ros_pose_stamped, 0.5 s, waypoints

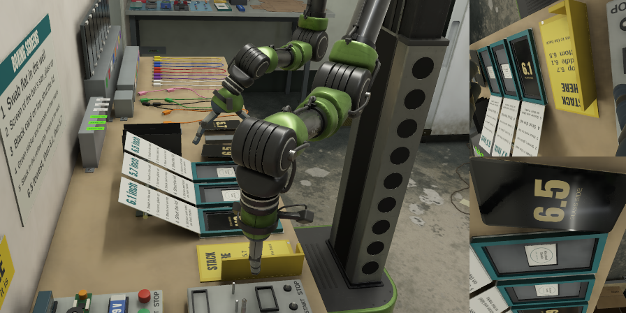R 410 96 862, -2 20 -98, -100 -2 2, 126, tips 0 -91 135, 12 90 136, -12 90 136. L 416 585 942, -24 -60 -77, 29 71 -64, 126, tips 0 75 145, 12 -74 147, -12 -74 147. Base. Camera 590 1213 1463, -15 -85 -50, -99 15 5
right_pose: {position: {x: 0.4098, y: 0.0960, z: 0.8620}, orientation: {x: -0.709, y: 0.698, z: 0.079, w: 0.066}}
right_gripper: {position: 0.1261}
right_thumb: {thumb_x: 0.0000, thumb_y: -0.0910, thumb_z: 0.1348}
right_index: {index_x: 0.0115, index_y: 0.0898, index_z: 0.1362}
right_middle: {middle_x: -0.0115, middle_y: 0.0896, middle_z: 0.1362}
left_pose: {position: {x: 0.4163, y: 0.5851, z: 0.9422}, orientation: {x: -0.179, y: -0.923, z: 0.335, w: 0.063}}
left_gripper: {position: 0.1261}
left_thumb: {thumb_x: 0.0000, thumb_y: 0.0752, thumb_z: 0.1454}
left_index: {index_x: 0.0115, index_y: -0.0741, index_z: 0.1465}
left_middle: {middle_x: -0.0115, middle_y: -0.0741, middle_z: 0.1465}
base: {forward: 0.0000, left: 0.0000, turn_left: 0.000}

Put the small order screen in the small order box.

right_pose: {position: {x: 0.4017, y: -0.0650, z: 0.8634}, orientation: {x: -0.719, y: 0.695, z: 0.021, w: 0.007}}
right_thumb: {thumb_x: 0.0000, thumb_y: -0.0910, thumb_z: 0.1349}
right_index: {index_x: 0.0115, index_y: 0.0903, index_z: 0.1358}
right_middle: {middle_x: -0.0115, middle_y: 0.0895, middle_z: 0.1363}
left_pose: {position: {x: 0.4163, y: 0.5852, z: 0.9421}, orientation: {x: -0.179, y: -0.923, z: 0.336, w: 0.063}}
